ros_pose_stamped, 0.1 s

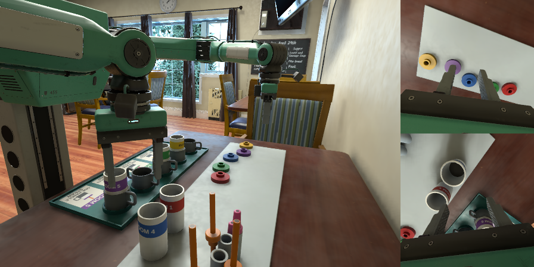R 545 -237 134, 0 0 -100, -70 -72 0, 70. L 716 251 158, 0 0 -100, 15 -99 0, 42. Base. Camera 791 -539 326, -36 89 -28, 93 38 2
right_pose: {position: {x: 0.5449, y: -0.2370, z: 0.1340}, orientation: {x: -0.926, y: 0.377, z: 0.002, w: 0.000}}
right_gripper: {position: 0.0695}
left_pose: {position: {x: 0.7158, y: 0.2506, z: 0.1585}, orientation: {x: -0.997, y: -0.076, z: -0.001, w: 0.000}}
left_gripper: {position: 0.0416}
base: {forward: 0.0000, left: 0.0000, turn_left: 0.000}

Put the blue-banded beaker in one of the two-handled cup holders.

right_pose: {position: {x: 0.5832, y: -0.2568, z: 0.1263}, orientation: {x: -0.926, y: 0.377, z: -0.001, w: 0.004}}
left_pose: {position: {x: 0.7154, y: 0.2509, z: 0.1586}, orientation: {x: -0.997, y: -0.076, z: -0.001, w: 0.000}}
